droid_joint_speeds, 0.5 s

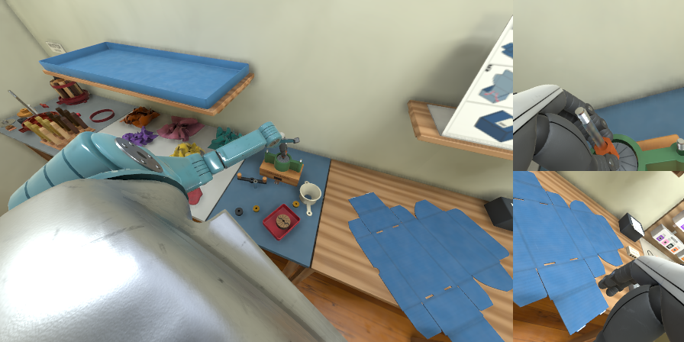R joints -13 42 9 116 36 -63 12, 385 -398 155, 0 0 -100, 100 0 0, 96, tips 15 -12 123, 21 106 124, 4 106 125. L joints 25 35 -18 83 15 -61 66, 566 387 152, 23 -23 -94, -72 -70 -1, 14, tips 15 -31 124, 24 -59 125, 7 -61 125. Torso joints 447. Base. Head 47 50. Camera 82 56 699, 44 47 -77, 73 -68 0

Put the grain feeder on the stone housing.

[0.00, 0.00, 0.00, 0.00, 0.00, 0.00, 0.00, 0.00, 0.000, 0.000, 0.000, 0.000, 0.000, 0.000, 0.000, 0.000, 0.000, -0.01, -0.03, -0.01, -0.08, -0.03, 0.08, 0.00, 1.00, 0.000, 0.000, 0.000, 0.000, 0.000, 0.000, 0.000, 0.000, 0.000, 0.000, 0.000, 0.000, 0.000, 0.00, 0.00]
